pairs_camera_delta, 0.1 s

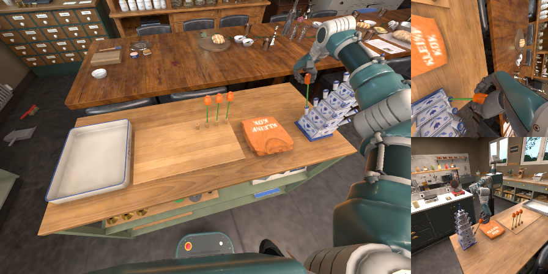R 448 -251 653, 61 48 63, -50 -38 78, 22, tips 14 28 124, 24 62 125, 7 69 125, -10 43 56, -22 42 51. Base. Camera 643, 0 -59 -81

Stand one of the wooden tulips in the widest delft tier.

position x=+0 y=+0 z=+0 grip=+5 thumb thumb_x=+0 thumb_y=-3 thumb_z=+0 index index_x=+0 index_y=+3 index_z=+0 middle middle_x=+0 middle_y=+3 middle_z=+0 ring ring_x=+0 ring_y=+0 ring_z=+0 little little_x=+1 little_y=-1 little_z=+1 | base forward=+0 left=+0 turn_left=+0.0
